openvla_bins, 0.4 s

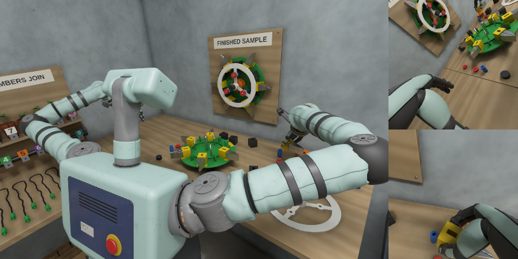R 376 55 823, -31 66 69, 87 -10 48, 28, tips 12 18 104, 20 59 106, 5 60 105. L -306 -39 1011, 11 91 40, -90 26 -35, 81, tips 13 10 103, 20 -90 104, 6 -89 105. Base. Camera 1363, -11 -91 -41

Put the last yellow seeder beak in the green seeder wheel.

91 120 143 122 75 105 44 128 128 128 128 128 128 128 128 128 128 128 128 128 128 128 255 128 128 128 128 128 128 128 128 128 128 128 128
